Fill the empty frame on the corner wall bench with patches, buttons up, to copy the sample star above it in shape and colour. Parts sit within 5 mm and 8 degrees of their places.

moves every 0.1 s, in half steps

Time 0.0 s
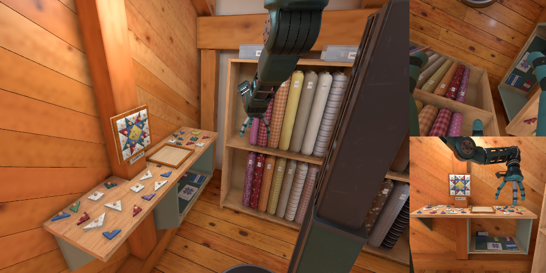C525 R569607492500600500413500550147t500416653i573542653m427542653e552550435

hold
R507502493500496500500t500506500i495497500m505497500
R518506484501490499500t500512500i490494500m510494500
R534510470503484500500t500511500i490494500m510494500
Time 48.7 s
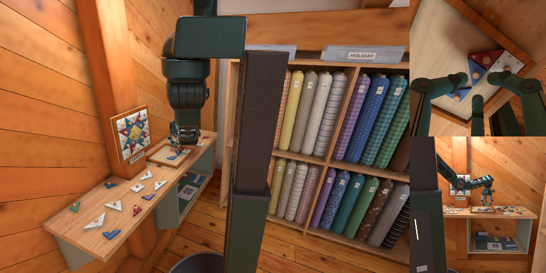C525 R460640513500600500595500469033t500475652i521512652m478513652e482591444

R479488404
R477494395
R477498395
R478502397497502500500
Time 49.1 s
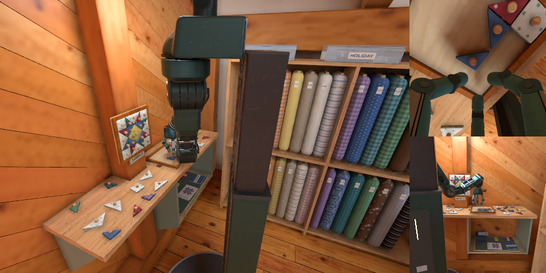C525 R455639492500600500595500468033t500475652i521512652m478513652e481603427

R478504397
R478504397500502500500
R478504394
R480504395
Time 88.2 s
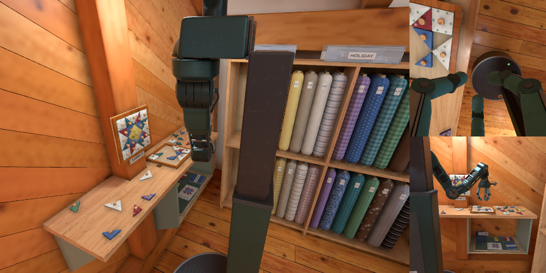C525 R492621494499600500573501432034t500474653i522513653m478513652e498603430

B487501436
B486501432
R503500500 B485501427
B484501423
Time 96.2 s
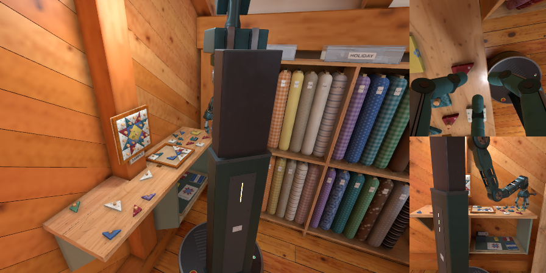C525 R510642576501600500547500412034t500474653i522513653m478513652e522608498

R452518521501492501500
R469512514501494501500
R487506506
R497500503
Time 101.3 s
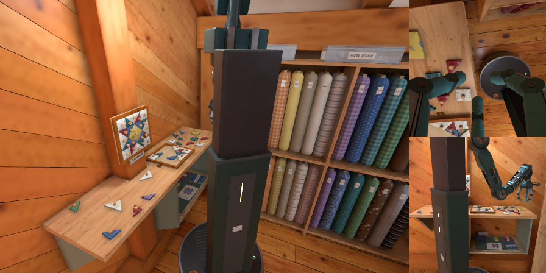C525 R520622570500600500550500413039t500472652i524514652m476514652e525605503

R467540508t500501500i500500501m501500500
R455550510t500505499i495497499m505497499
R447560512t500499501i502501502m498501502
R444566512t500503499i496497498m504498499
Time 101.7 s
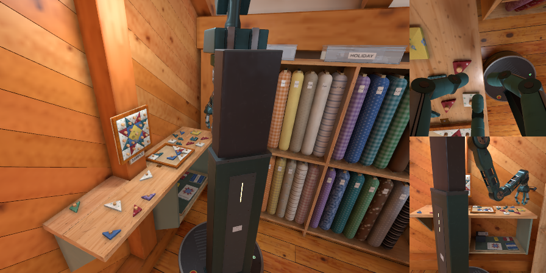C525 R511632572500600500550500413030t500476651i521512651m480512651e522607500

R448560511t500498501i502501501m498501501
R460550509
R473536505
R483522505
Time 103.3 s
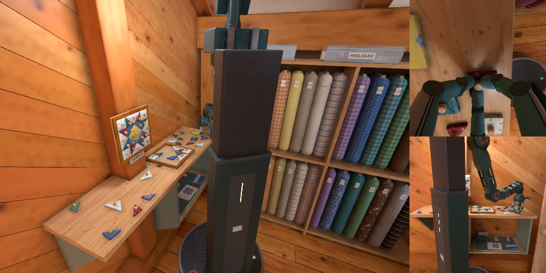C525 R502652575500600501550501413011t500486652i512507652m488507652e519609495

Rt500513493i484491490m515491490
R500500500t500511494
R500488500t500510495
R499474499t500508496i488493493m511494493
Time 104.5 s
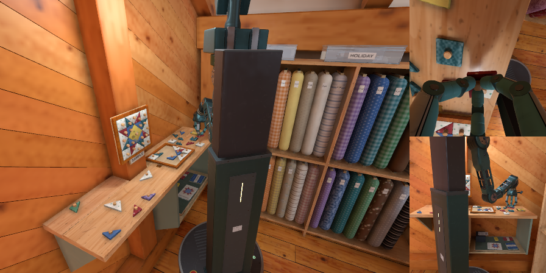C525 R493640560500600500573500431008t500488651i511506651m489506651e518611490

R466494437500464500500t500509495i486493492m513493492
R466496437499464501500t500510495i485492491m514492491
R466498437497462500500i485492491
R466498437497462500500i485492491
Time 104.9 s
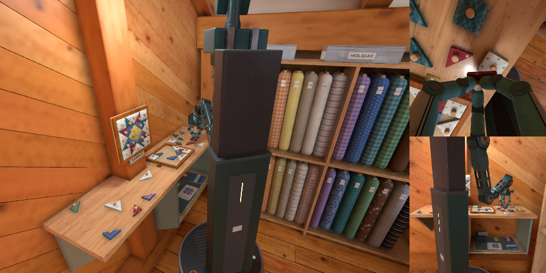C525 R485639545501600500590499457008t500488651i511506651m489506650e517613483

R466498437499462501500t500508496i488494493m512494493
R466498437499464501500t500506497i490495494m510495494
R467498436500464500500t500508496i488494493m512494493
R467498436500464500500t500506497i490495495m509495495
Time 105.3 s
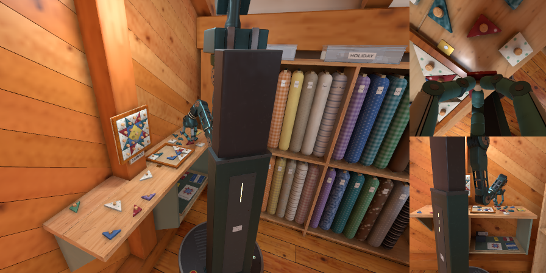C525 R478638532501600501598499482008t500488651i511506651m489506651e518614477

R468500437499462501500i490495495
R467500438497462500500i489495494m510495494
R468500437497462500500i489495494
R468500437499464501500i489495494
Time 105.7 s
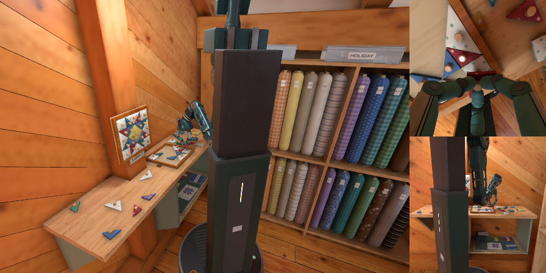C525 R472638520501600500600499506008t500487651i511506651m489506651e518614472

R468502437499464501500i490495494m509496495
R468506437499464501500i490495494m509496495
R468508437499462501500i489495494m510495495
R470508439499464501500i490495495m510496495
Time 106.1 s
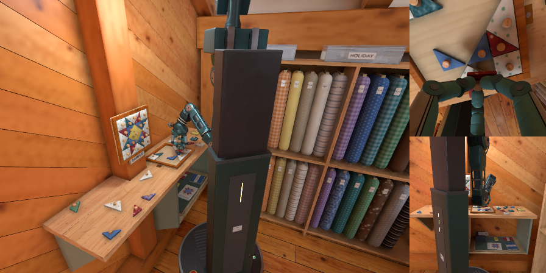C525 R465639507500600501595499532008t500488651i511506651m489506651e519614469

R474508446499468501500i489495494m510495494
R479506455499474501500t500507497i488494494m511495494
R485504468499480501500i488494494m511495494
R491504481500488500500i488495494m511495494
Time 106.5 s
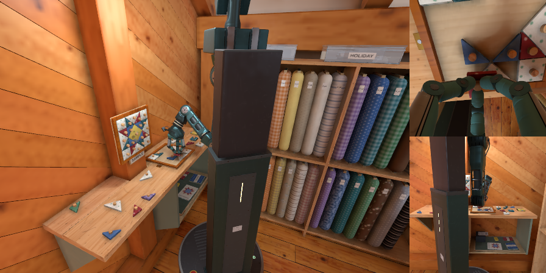C525 R461641497500600500586500552008t500487651i511506651m489506651e519615468

R495502491i488495493m511495494
Ri488495493m511495494
R500500500499500501500i488495493m511495494
Ri488495493m511495494
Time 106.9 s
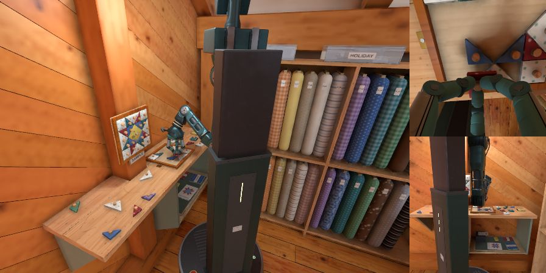C525 R460641496500600500585500552008t500487651i511506651m489506651e519615467

Ri488495493m511495494
R500502500i488495493m511495494
R499516499500498500500i488495494m511495494
R499532496500496500500i488495494m511495494
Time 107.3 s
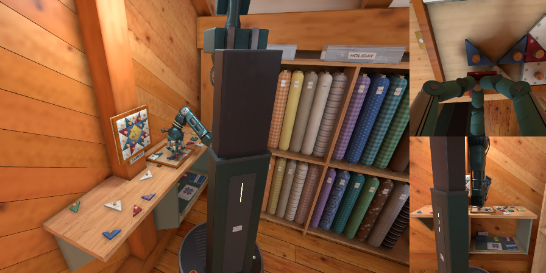C525 R460643496500600500585500553008t500487651i511506651m489506651e520615467

R499536496i488495493m511495494
R500528497i488495493m511495494
R500518503i488495493m511495494
R500512503i488495493m511495494
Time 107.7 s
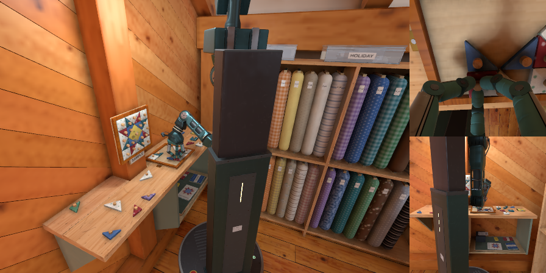C525 R460648496500600500584500554008t500487651i511506651m489506651e522615465

R500510503i488495493m511495494
R500508500i488495493m511495494
Ri488495493m511495494
R500502500t500508496i487495493m512494493
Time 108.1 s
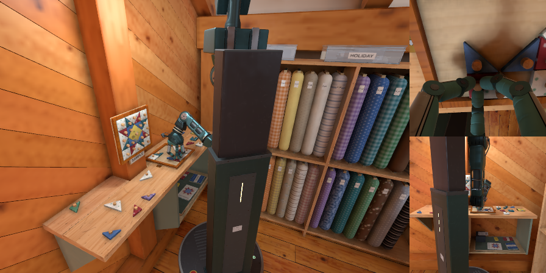C525 R460650496499600500584500554008t500488651i511506651m489506651e522615465

Rt500509496i486494493m513494493
Rt500509495i485494492m514493492
Rt500507497i488495494m511495494
Rt500502499i496498498m504498498
R500500500499502499500t500499500i501500500m499500500
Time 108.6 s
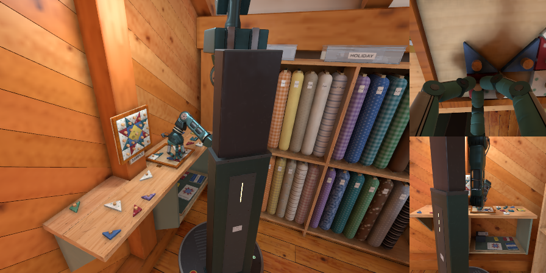C525 R460650496499600500584500554008t500488651i511506651m489506651e522615465

Rt500498500i501501500m499501500
R500500500500500500500t500498500i502501500m498501500
R500498500t500497500i502501500m498501500
R500494500500498500500t500493500i506503500m495503500
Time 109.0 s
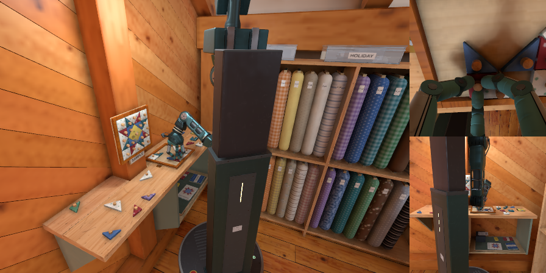C525 R460650496500600500584500554013t500485651i513508651m487508651e522615465

R500484500t500490501i508505501m493504501
R501472501m493504501
R504466507500504500500t500495501i505503501m495503501
R509464519500508500500
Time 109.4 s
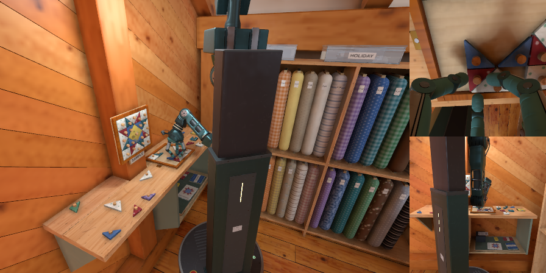C525 R460645497500600500585500553031t500475652i521512652m480512652e520615467

R518474535501514501500
R528482550503520500500
R540488569503528500500
R546490582501532501500
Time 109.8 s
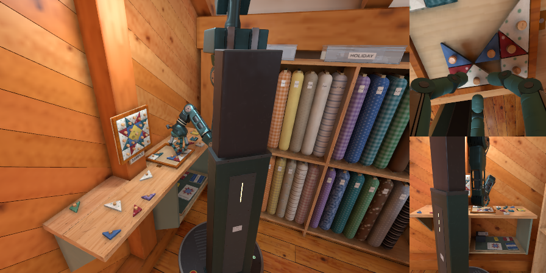C525 R466640507499600501591501541033t500475652i522513652m478512652e519614469

R551496588501534501500
R554500588501534499500
R557504589501532499500
R557506589500530497500
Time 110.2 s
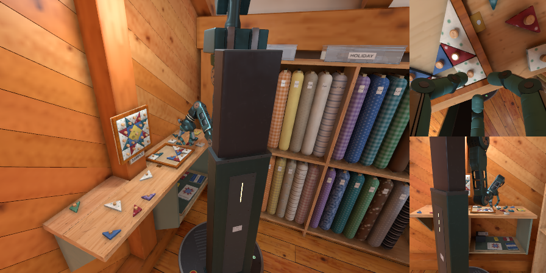C525 R477640525498600501598501518033t500475652i522513652m478512652e518614474

R558510587500528497500
R560514583499528499500m499500500
R554516573499524499500
R545512559500518497500
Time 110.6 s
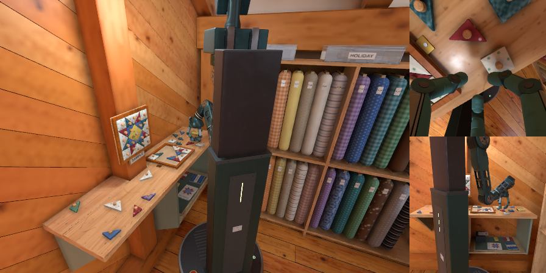C525 R489643542499600500600501498034t500475652i522513652m478513652e519613483

R531508542501512499500
R520506525501510499500
R508504512
hold
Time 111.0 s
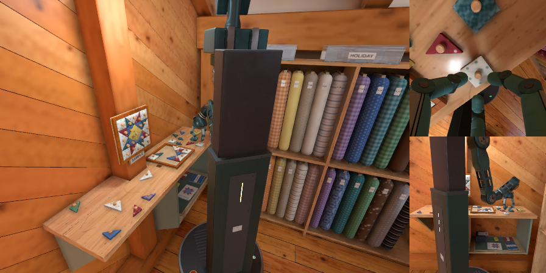C525 R494644548500600500600500491034t500475652i522513652m478513652e520612487

R500500500
hold
R500502500t500502500i498499500m502499500
R500518500t500508500i493496500m507496500
R500536500t500511500i490494500m510494500
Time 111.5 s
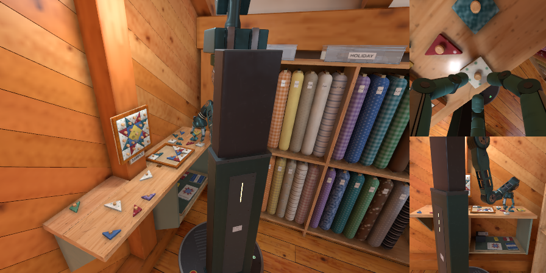C525 R494645549500600500600500491029t500477652i520512652m480512652e520612486

R501540499t500511500i491495500m510494500
R500532500t500503499i495497498m505497498
R500518500t500501500i499499500m501499500
R499510499t500502499i498499499m502499499
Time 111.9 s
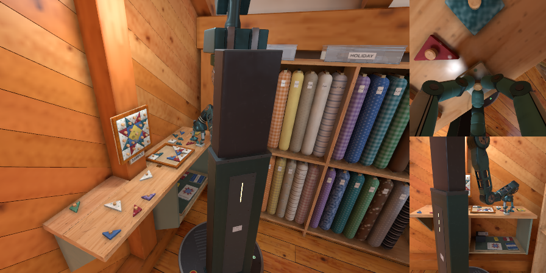C525 R494652549500600500600500491012t500486652i512507652m488507651e520612484

Rt500507498i492495497m508495497
Rt500512495i486492492m514492492
Rt500513494i483490490m517490490
R500502500
R501490499
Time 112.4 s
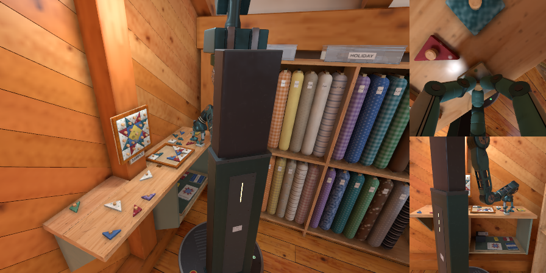C525 R494652549500600501600500491008t500488651i511506651m489506651e520612484

R499476499
R490460498t500510495i486492492m513492492
R478452496500498500500t500508496i489494494m511494494
R457458490
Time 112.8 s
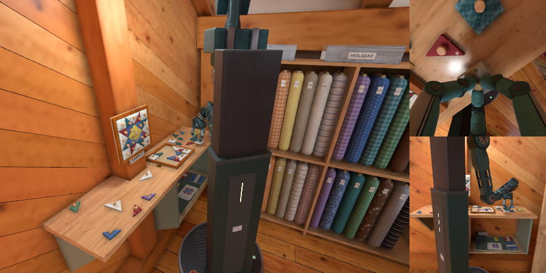C525 R492645548500600500600500491008t500488652i511506652m489506651e519612486

R437472486499496501500
R413480480499496501500
R398482478500496500500
R390486475500496500500
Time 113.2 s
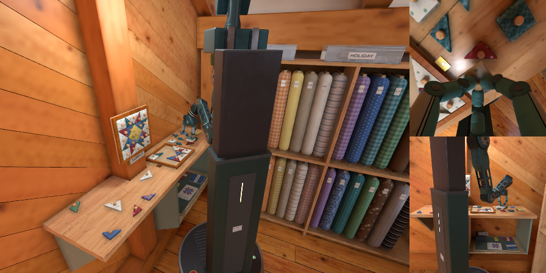C525 R475639544500600500600500494008t500488652i511506652m489506652e514611488

R390494472500494500500
R390502472t500509495i487493492m513493492
R393506472500496503500t500511494i485492491m515492491
R404508476500496503500t500512494i483491490m516491490
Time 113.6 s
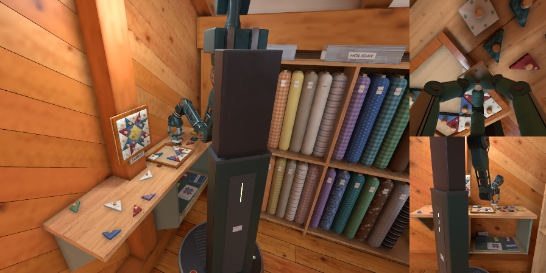C525 R455639539501600500600499497008t500488652i511506651m489506652e505609490

R421508480501496501500
R446508487
R465504491500498503500m516491490
R485502495t500510495i486492492m514493492
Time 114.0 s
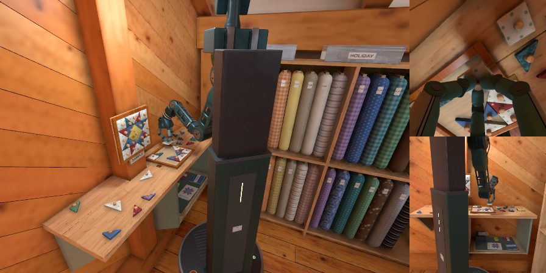C525 R439641535500600500600500500008t500488652i511506651m489506651e499607490

Rt500508496i489494494m511494494
hold
hold
R501516501m512494494
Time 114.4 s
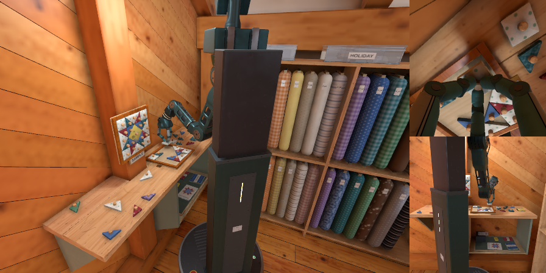C525 R439641535500600500600500500008t500488652i511506652m489506652e499607490

R501532501
R501536499
R500530500
R500520503
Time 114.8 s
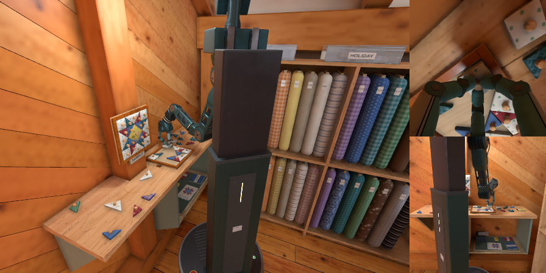C525 R439648535500600500600500500008t500488652i511506652m489506652e500608489

R498512504
R500508503
R500508503
Rt500509496i487493493m514493492
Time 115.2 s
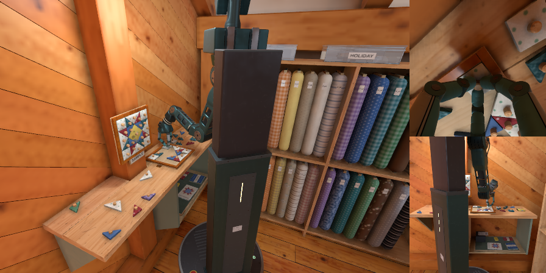C525 R438650535500600500600500500008t500488652i511506652m489506652e500608489

Rt500511494i485492491m515492490
Rt500512493i484491490m517491489
Rm517492490
Rt500509496i488494493m513494493
R501502501500502500500t500503499i496498498m504498498
R501500501t500499500i501500500m499500500
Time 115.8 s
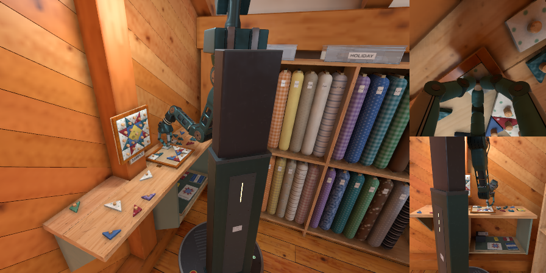C525 R438650535499600500600501499009t500488652i511507652m489507652e500608489

Rt500499500i501501500m499501500
R501500501t500498500i502501500m499501500
R501498501t500498500i502501500m498501500
R500494500t500494500i505503500m495503500
R500484500t500488500i509505500m490506500
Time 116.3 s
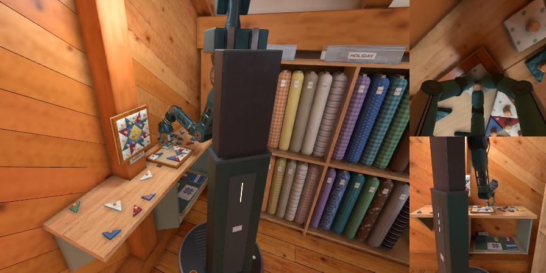C525 R439649536500600500600500499016t500484652i514508652m486508652e500608489

R500472503t500490500m492505500
R504466510500502500500i506503501
R510466520500508500500m498501501
R520472538500516500500
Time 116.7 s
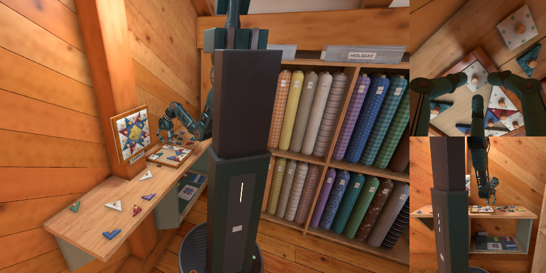C525 R439643538499600500600501497034t500474652i522513652m478513652e499607491

R528480558500522500500
R533486583500528500500
R538492600499534499500
R543496606500536497500
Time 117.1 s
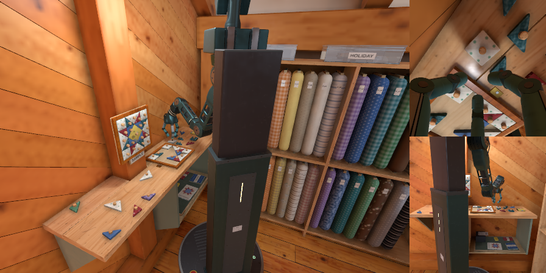C525 R446640554499600500597500477035t500474652i522513653m478513653e499604499

R550500602501536499500
R562502595501536499500
R572502588500536500500
R577502584501534501500
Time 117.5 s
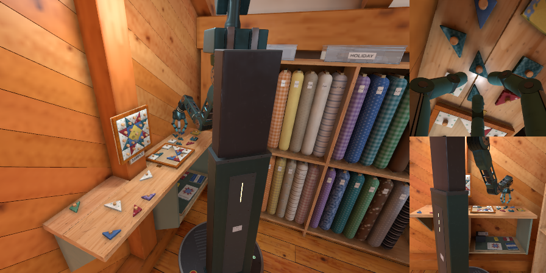C525 R459640574500600499588499452035t500474652i522513653m478513653e502599509

R580504584503532500500
R581508583501532499500
R579514580501532499500
R568514568501528499500
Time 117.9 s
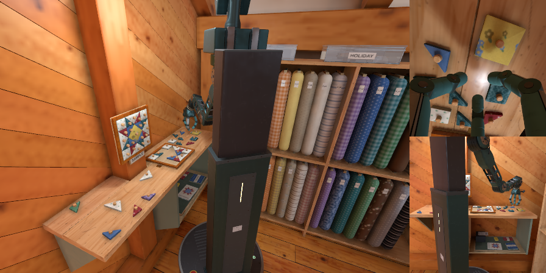C525 R475642591500600499574499433035t500474652i522513653m478513653e507595517

R557512556503524500500
R543508539503518500500
R527506524501512499500
R511502512
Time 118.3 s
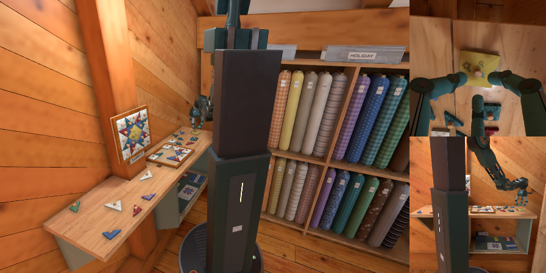C525 R485644600500600500564500424035t500474652i522513653m478513653e510591522

R503502503
hold
hold
R500518500t500502501i497499500m503498500
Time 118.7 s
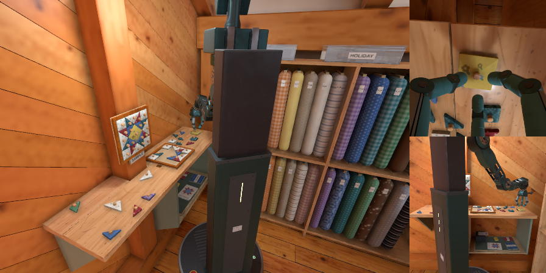C525 R485644601500600500564500423035t500474652i522513653m478513653e510591523

R497536500t500507501i493496500m508495500
R497540500t500511500i489494500m511494500
R499532501t500508499i495497499m505497499
R499520501t500505498i493496497m507496497
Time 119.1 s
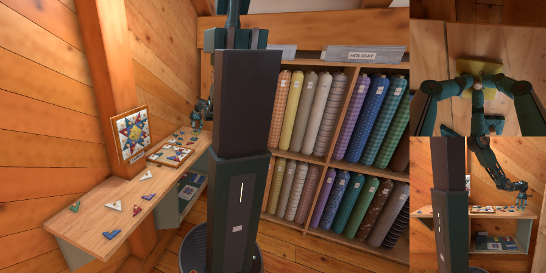C525 R485651601501600500564500423014t500484652i514508652m487508652e510591523

R500508500t500502500i498499500m503498500
Rt500501500i499499500m502499500
Rt500505498i493496496m507496496
Rt500510494i486492491m513492491
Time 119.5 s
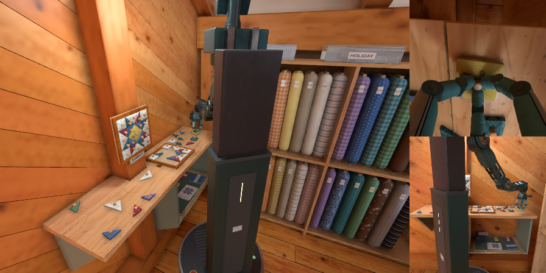C525 R485652601500600500564500423009t500486651i512507651m489506651e510591523

R500502500t500512494i485491490m515491490
R500488500t500510495m514492491
R499474499i486492492
R496460490500498500500
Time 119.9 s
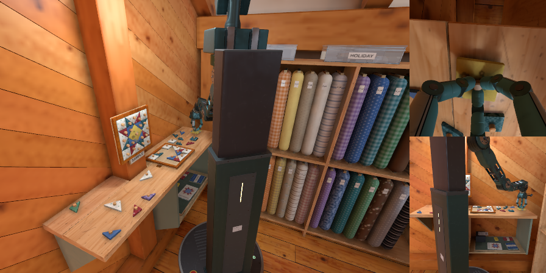C525 R485648601500600500564500423008t500487650i511506650m490506651e510591523

R493454480499494501500
R484460464499490501500
R474472446500484500500
R465484424499478499500
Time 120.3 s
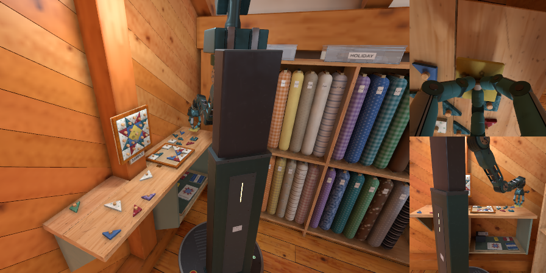C525 R481641592500600501571500429008t500487651i511506651m490506651e510595517

R459486411499474499500
R458488404499474499500
R459492403499474501500
R461496401499474501500
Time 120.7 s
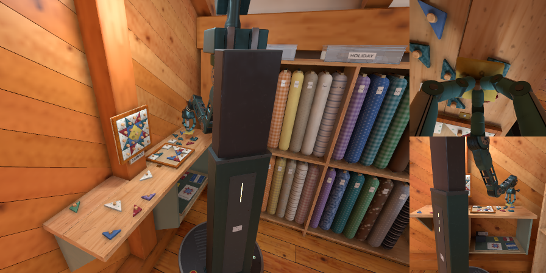C525 R472639572500600501583500444008t500487651i511506651m490506651e508603505

R461498401497472500500
R459500403499472499500
R459500403497474500500
R461498401497474500500
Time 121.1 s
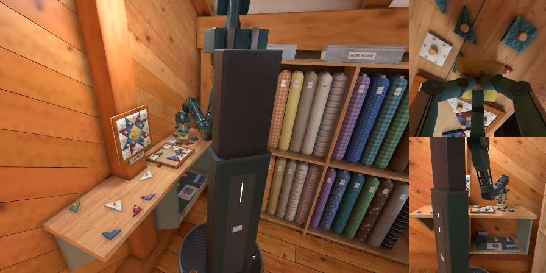C525 R464639551500600500592500461008t500487651i511506651m490506651e508609493

R461498401499472501500
R461500401500472500500
R462502400499474501500
R464504401499474501500
